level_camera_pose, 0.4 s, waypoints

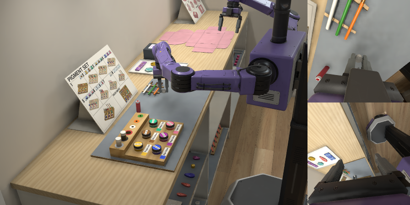R 389 649 1948, -21 92 -33, 84 0 -54, 94. L -1 817 1574, 0 100 0, 100 0 0, 22. Base. Camera 885, -3 49 87, 100 6 0
R597662737479592467584500446094 L500704644500600500600500500022 B500500500

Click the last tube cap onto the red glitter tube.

L483691629500600500600500500020
